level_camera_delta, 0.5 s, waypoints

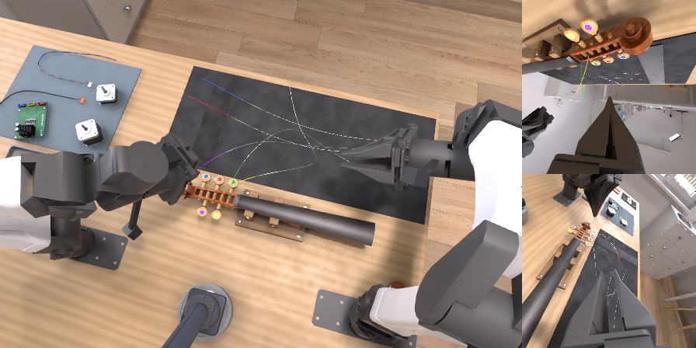R 140 553 216, -86 42 28, -7 -65 76, 16. L -126 635 217, 59 64 49, -63 -1 78, 0. Camera 758, 0 94 33, 100 0 0

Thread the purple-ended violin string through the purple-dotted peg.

R500500500500501499500 L505531481503497493500
